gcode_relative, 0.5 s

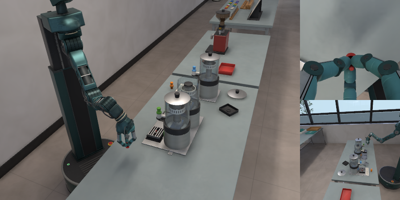R 628 -4 100, 0 1 -100, -81 -58 0, 2, tips 0 -7 152, 9 5 152, -9 5 152. Base. Camera 1550 -473 1008, -70 47 -54, 59 81 -5

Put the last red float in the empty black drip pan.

G91 G1 X0.0 Y0.0 Z0.0 A0.0 B0.0 C0.0 S0.0
M100 (base) -114.5 0.0 -0.1
